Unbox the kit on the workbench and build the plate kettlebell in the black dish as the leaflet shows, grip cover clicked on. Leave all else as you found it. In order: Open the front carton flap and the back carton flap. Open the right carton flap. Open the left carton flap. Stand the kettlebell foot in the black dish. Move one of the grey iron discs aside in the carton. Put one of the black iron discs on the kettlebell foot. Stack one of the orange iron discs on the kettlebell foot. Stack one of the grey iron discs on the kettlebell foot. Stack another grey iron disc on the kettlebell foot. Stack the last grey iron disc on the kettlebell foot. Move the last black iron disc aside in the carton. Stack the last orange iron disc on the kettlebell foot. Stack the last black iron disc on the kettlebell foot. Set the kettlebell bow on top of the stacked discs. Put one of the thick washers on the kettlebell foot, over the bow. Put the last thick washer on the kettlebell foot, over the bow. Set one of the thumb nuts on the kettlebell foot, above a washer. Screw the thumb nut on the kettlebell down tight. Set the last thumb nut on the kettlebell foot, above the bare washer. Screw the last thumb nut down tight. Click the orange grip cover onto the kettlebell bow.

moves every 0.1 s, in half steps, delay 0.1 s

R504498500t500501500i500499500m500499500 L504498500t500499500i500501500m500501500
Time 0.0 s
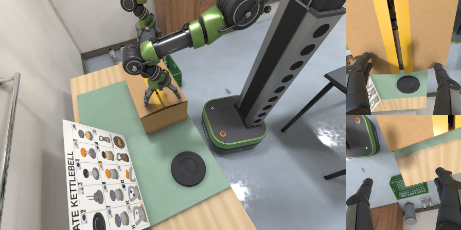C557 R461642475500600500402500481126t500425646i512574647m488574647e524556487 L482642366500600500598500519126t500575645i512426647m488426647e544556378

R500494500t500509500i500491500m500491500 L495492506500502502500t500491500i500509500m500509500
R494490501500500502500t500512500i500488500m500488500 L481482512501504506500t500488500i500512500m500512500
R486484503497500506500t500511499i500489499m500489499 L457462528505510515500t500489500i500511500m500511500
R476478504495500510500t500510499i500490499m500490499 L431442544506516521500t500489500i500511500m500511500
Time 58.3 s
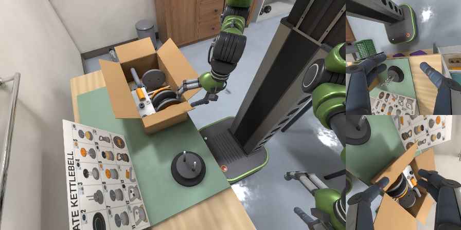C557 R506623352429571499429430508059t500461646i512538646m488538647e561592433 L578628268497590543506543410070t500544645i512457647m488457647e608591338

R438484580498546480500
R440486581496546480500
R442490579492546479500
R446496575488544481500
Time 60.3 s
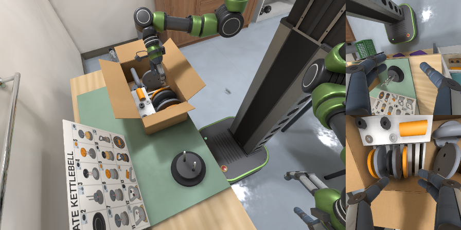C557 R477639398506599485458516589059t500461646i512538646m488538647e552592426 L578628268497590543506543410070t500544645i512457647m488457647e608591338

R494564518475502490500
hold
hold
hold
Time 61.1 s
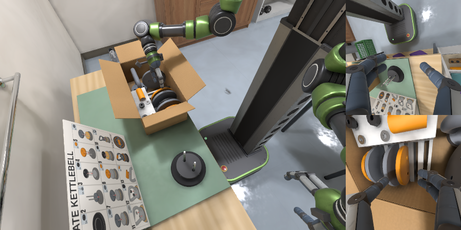C557 R476651401514594468463534586058t500461646i512536646m488536647e546591428 L578628268497590543506543410070t500544645i512457647m488457647e608591339

Ri500478494m500478494
Ri500478493m500478493
Ri500480490m500480490
Ri500481489m500481489
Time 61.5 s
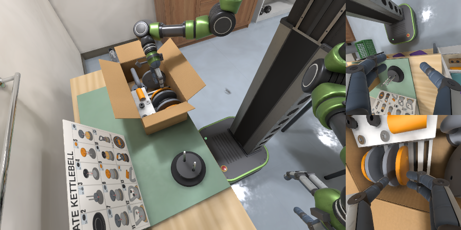C557 R476651401514594468463534586033t500461646i512512642m488511642e546591428 L578628268497590543506543410070t500544645i512457647m488457647e608591338

Ri500482488m500482488
Ri500484487m500485488
Ri500489488m500490489
Ri500494490m500494491
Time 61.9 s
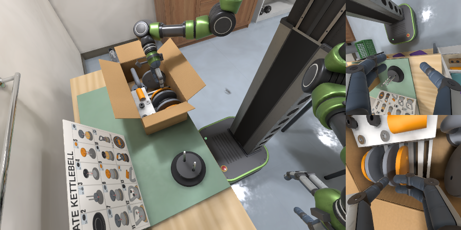C557 R476651401514594469463534586010t500461646i512489628m488488628e546591428 L578628268497590543506543410070t500544645i512457647m488457647e608591338

Ri500497494m500497493
hold
hold
R502526500
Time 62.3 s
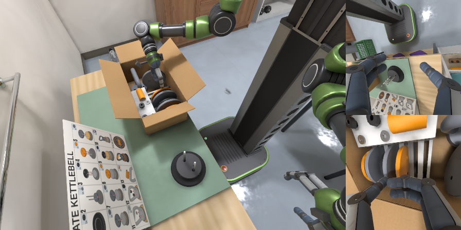C557 R476651401514594469463534586004t500461646i512483618m488483618e546591428 L578628268497590543506543410070t500544645i512457647m488457647e608591338

R500550498
R500564498
R500560500
R500552500
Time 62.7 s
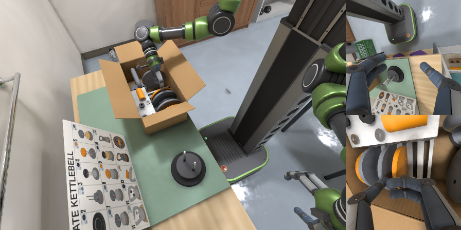C557 R476657401514594468463535586004t500461646i512482618m488482618e545591428 L578628268497590543506543410070t500544645i512457647m488457647e608591339

R502548500
R502546500
R502546500
R502534500
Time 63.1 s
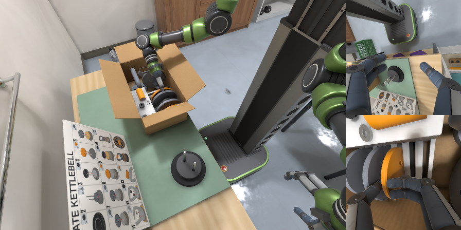C557 R475666401514594468463535586005t500460646i512482617m488482617e542590428 L578628268497590543506543410070t500544645i512457647m488457647e608591339

hold
Ri500500501
hold
Rm500500501
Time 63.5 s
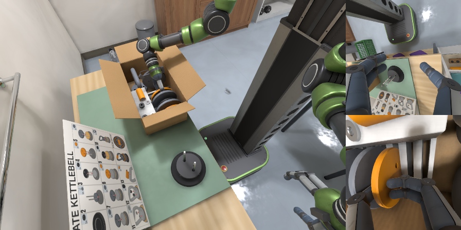C557 R475670401514594468463535586005t500460646i512482617m488482617e540590428 L578628268497590543506543410070t500544645i512457647m488457647e608591339

Ri500500502
Rt500519500
Rt500521500i500500501
Ri500499500
Ri500497498m500497499
Ri500494496m500494497
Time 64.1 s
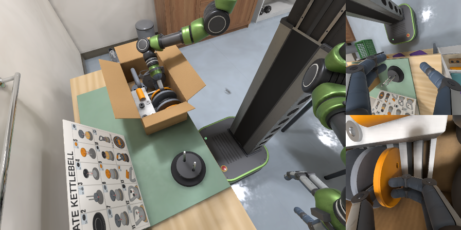C557 R475669401514594468462535586003t500465647i512485619m488485619e540590428 L578628268497590543506543410070t500544645i512457647m488457647e608591338

R502506500502500500500i500492493m500492495
Ri500489491m500490493
hold
R504504500
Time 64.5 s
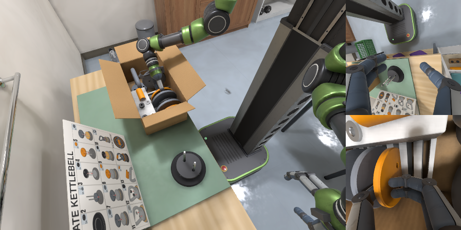C557 R475670401514594469462534586003t500464648i512484619m488484619e540590428 L578628268497590543506543410070t500544645i512457647m488457647e608591338

hold
Ri500498497m500498498
Ri500497496m500498497
Ri500496494m500497495
Ri500494493m500495495
Rt500514498i500492492m500492494
Rt500524497i500490491m500490493
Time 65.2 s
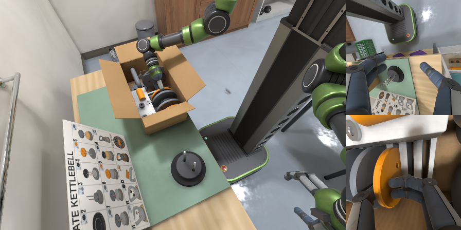C557 R475670401514594469462534586003t500465648i512485618m488485618e541590428 L578628268497590543506543410070t500544645i512457647m488457647e608591338

Ri500489491m500489493
Ri500489492m500489494
Ri500489492
hold
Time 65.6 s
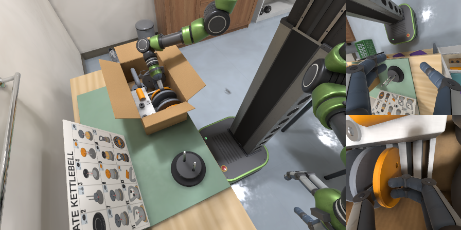C557 R475670401513594469462534586003t500464649i512484619m488484619e541590428 L578628268497590543506543410070t500544645i512457647m488457647e608591338

Ri500489490m500489492
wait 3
R504470498
R504436498
R502398496502498502500
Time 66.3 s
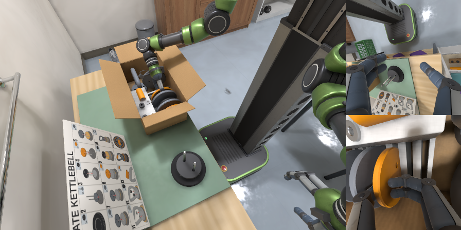C557 R475669401513594470462533587003t500464649i512484620m488484620e541590428 L578628268497590543506543410070t500544645i512457647m488457647e608591338

R502374496506496505500
R505372494517494510500
R505370494529494515500
R503380492538494522500
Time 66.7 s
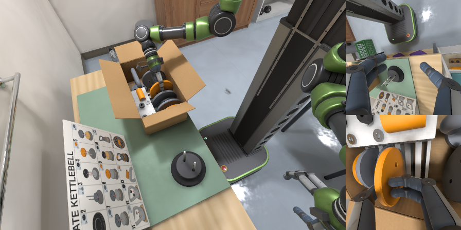C557 R475653401512596474460528587003t500464649i512484621m488484621e547591427 L577627268497590542506543410070t500544645i512457647m488457647e608591339

R503392490542494524500
R506406484539492528500
R508416479539490530500
R511426471535484532500
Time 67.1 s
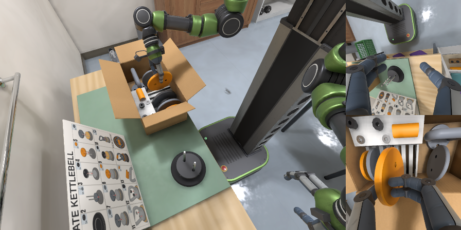C557 R475636400499600498455502589003t500463650i512484621m488484621e553592426 L577628268497590543506543410070t500544645i512457647m488457647e608591339

R513436465533480531500
R514446457531476529500
R515452453529472529500
R515454449527470529500
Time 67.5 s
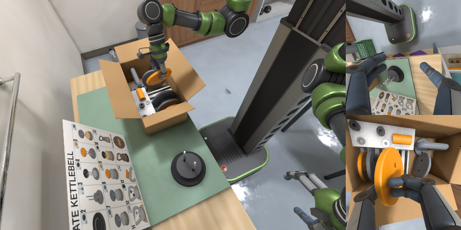C557 R477626395480597517448475582004t500463650i512484620m488484621e557592426 L578628268497590543506543410070t500544645i512457647m488457647e608591339

R517458449527468529500
R519460448525468529500
R522464444526466527500
R524468440524466524500i500499496m500499494
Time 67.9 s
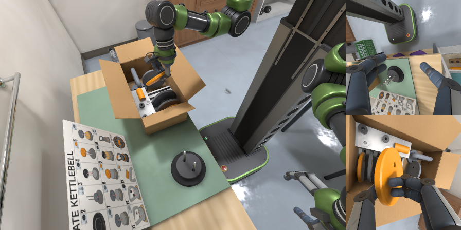C557 R478620387461588527441453566004t500462650i512483620m488483621e559592427 L577628268497590543506543410070t500544645i512457647m488457647e608591339

R529472434524464524500i500499493m500499493
R531476431522462522500i500498492
R533480425520460520500i500494489m500495490
R536486421518460520500i500491489m500492488
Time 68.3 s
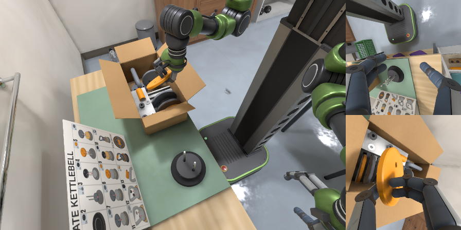C557 R481616377444577529437437546003t500466650i512486618m488486619e559592426 L578628268497590543506543410070t500544645i512457647m488457647e608591339

R540492418514460521500i500489491m500489488
R542496416512458523500
R545500414508456525500
R545502414506456525500i500499503m500499504
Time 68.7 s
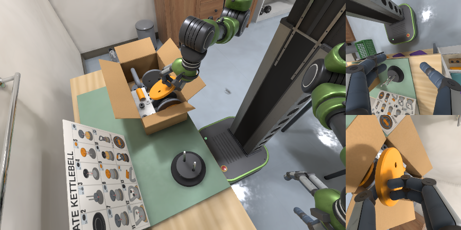C557 R487615363429567522438426525003t500463650i512483616m488483615e558592425 L577628268497590543506543410070t500544645i512457647m488457647e608591339

R545502414503456526500i500499504m500499506
R545504414503456526500i500499505
R544506416503456526500i500497503m500497504
R546510418501456526500i500495499m500495499
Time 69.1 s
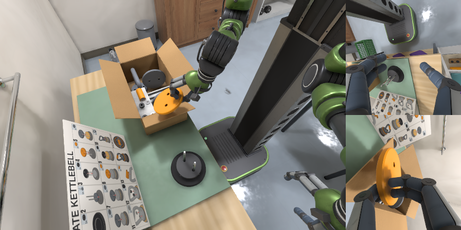C557 R493616349417555505445417507005t500462650i512484620m488484621e559592426 L578628268497590543506543410070t500544645i512457647m488457647e608591339

R546514420499456526500i500493494m500493494
R546520424497456526500
R543526428495454526500
R543530432493454525500
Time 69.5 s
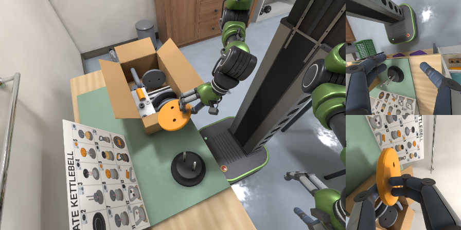C557 R500619334411543484457410495005t500462650i512484622m488484623e559592426 L578628268497590543506543410070t500544645i512457647m488457647e608591339

R543532434492454523500
R542534436490454523500
R540538436490454523500
R540552440490456521500
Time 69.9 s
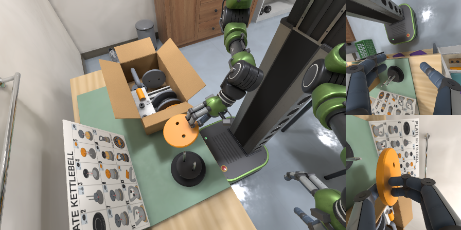C557 R506624322414530460472405489005t500462650i512484622m488484622e559592428 L578628268497590543506543410070t500544645i512457647m488457647e608591339

R536566443490458519500
R528580457493468513500
R519580470495478508500
R510558485498488502500
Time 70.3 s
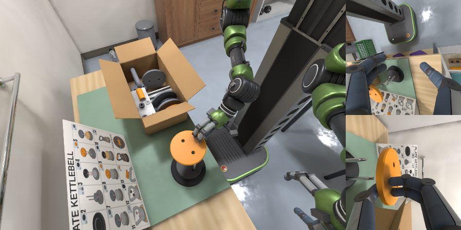C557 R512635311423518439485402489005t500462650i512484622m488484622e559592428 L578628268497590543506543410070t500544645i512457647m488457647e608591339

hold
hold
hold
R502496504
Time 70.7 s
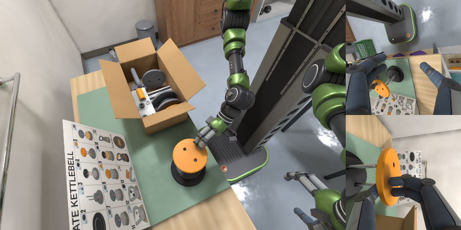C557 R513642309426518435486402489005t500461650i512484622m488484622e559592426 L578628268497590543506543410070t500544645i512457647m488457647e608591339

hold
R502502504497500506500
R502514504493500509500
R504522504493500511500
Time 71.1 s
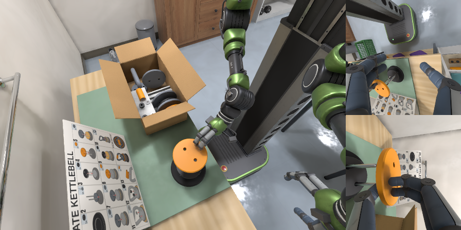C557 R513643309426517435487401489005t500462650i512484622m488484622e559592426 L578628268497590543506543410070t500544645i512457647m488457647e608591339

R504526504493500507500
R504526504
R502528504
R502540502
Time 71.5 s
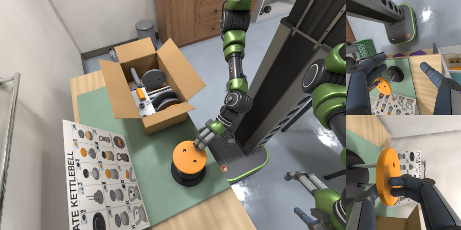C557 R514648309425512435491401492005t500462650i512484622m488484622e559592425 L578628268497590543506543410070t500544645i512457647m488457647e608591339

R502556502
R502570502
R502574504
R504566502
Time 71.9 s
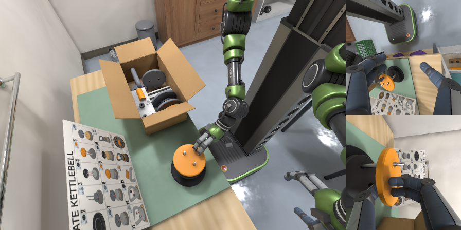C557 R513658309425512435491401492005t500461650i512484622m488484622e559592421 L578628268497590543506543410070t500544645i512457647m488457647e608591339

R504554504
R504536504
hold
R502504504
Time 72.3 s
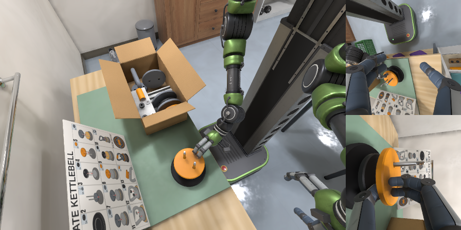C557 R514667309425512435491401492005t500461650i512484622m488484622e558591414 L578628268497590543506543410070t500544645i512457647m488457647e608591339

hold
hold
hold
R505500507500500502500t500518498i500499497m500499497
R513500511t500504500i500500499m500500499
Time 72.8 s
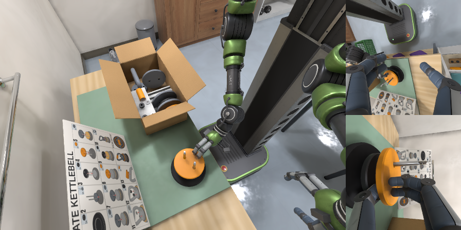C557 R514668310425513435490401492005t500461650i512484622m488484622e558591413 L578628268497590543506543410070t500544645i512457647m488457647e608591339

R526500525t500499500i500501500m500501500
R540500538t500498499i500501500m500501500
R551500549t500481496i500530524m500529524
R555494554t500486496i500528523m500527523
